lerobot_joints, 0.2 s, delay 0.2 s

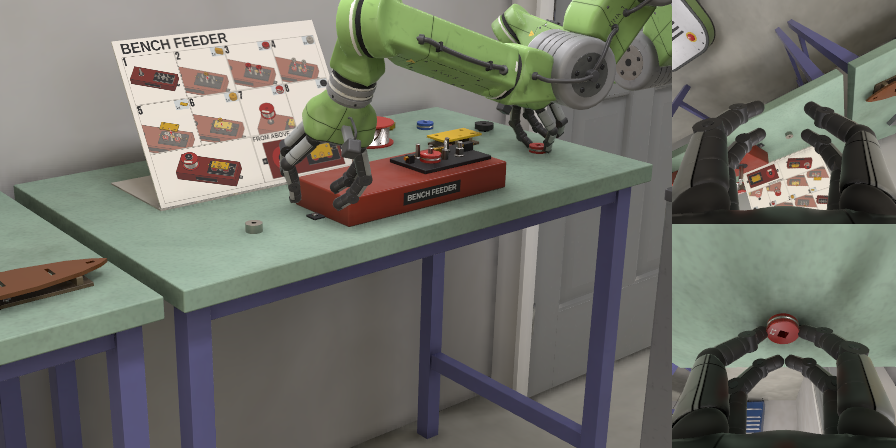R joints 2 13 16 70 116 120 133, 542 -312 23, 1 -39 -92, 100 2 0, 31, tips 18 -24 146, 18 23 146, -18 8 141, -18 -8 141. L joints 78 -50 78 83 157 129 -56, 240 480 144, 40 4 -91, 42 88 22, 44, tips 18 30 147, 18 -30 147, -18 -30 147, -18 30 146. Torso joints 800. Base. Camera -848 1285 569, 75 -58 -33, -61 -79 0
{"right_j1.pos": 2.0, "right_j2.pos": 13.4, "right_j3.pos": 15.6, "right_j4.pos": 69.9, "right_j5.pos": 116.0, "right_j6.pos": 119.7, "right_j7.pos": 132.8, "right_grip.pos": 25, "right_thumb_x.pos": 18.4, "right_thumb_y.pos": -24.4, "right_thumb_z.pos": 146.0, "right_index_x.pos": 18.4, "right_index_y.pos": 23.0, "right_index_z.pos": 145.8, "right_middle_x.pos": -18.4, "right_middle_y.pos": 8.3, "right_middle_z.pos": 141.0, "right_ring_x.pos": -18.4, "right_ring_y.pos": -8.0, "right_ring_z.pos": 141.2, "left_j1.pos": 78.1, "left_j2.pos": -49.8, "left_j3.pos": 77.8, "left_j4.pos": 83.5, "left_j5.pos": 156.9, "left_j6.pos": 129.3, "left_j7.pos": -55.8, "left_grip.pos": 35, "left_thumb_x.pos": 18.4, "left_thumb_y.pos": 29.8, "left_thumb_z.pos": 146.8, "left_index_x.pos": 18.4, "left_index_y.pos": -29.9, "left_index_z.pos": 146.5, "left_middle_x.pos": -18.4, "left_middle_y.pos": -30.0, "left_middle_z.pos": 146.5, "left_ring_x.pos": -18.4, "left_ring_y.pos": 29.6, "left_ring_z.pos": 146.5, "t1.pos": 800.4, "forward.pos": 0.0, "left.pos": 0.0, "turn_left.pos": 0.0}

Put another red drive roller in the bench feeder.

{"right_j1.pos": 1.0, "right_j2.pos": 11.4, "right_j3.pos": 19.3, "right_j4.pos": 72.3, "right_j5.pos": 111.9, "right_j6.pos": 126.1, "right_j7.pos": 127.8, "right_grip.pos": 13, "right_thumb_x.pos": 18.4, "right_thumb_y.pos": -11.8, "right_thumb_z.pos": 142.5, "right_index_x.pos": 18.4, "right_index_y.pos": 5.5, "right_index_z.pos": 140.2, "right_middle_x.pos": -18.4, "right_middle_y.pos": 8.3, "right_middle_z.pos": 141.4, "right_ring_x.pos": -18.4, "right_ring_y.pos": -8.4, "right_ring_z.pos": 141.6, "left_j1.pos": 78.2, "left_j2.pos": -49.7, "left_j3.pos": 77.8, "left_j4.pos": 83.4, "left_j5.pos": 156.9, "left_j6.pos": 129.4, "left_j7.pos": -55.8, "left_grip.pos": 35, "left_thumb_x.pos": 18.4, "left_thumb_y.pos": 30.0, "left_thumb_z.pos": 146.9, "left_index_x.pos": 18.4, "left_index_y.pos": -30.4, "left_index_z.pos": 146.6, "left_middle_x.pos": -18.4, "left_middle_y.pos": -30.4, "left_middle_z.pos": 146.6, "left_ring_x.pos": -18.4, "left_ring_y.pos": 29.9, "left_ring_z.pos": 146.5, "t1.pos": 800.5, "forward.pos": 0.1, "left.pos": 0.0, "turn_left.pos": 0.0}
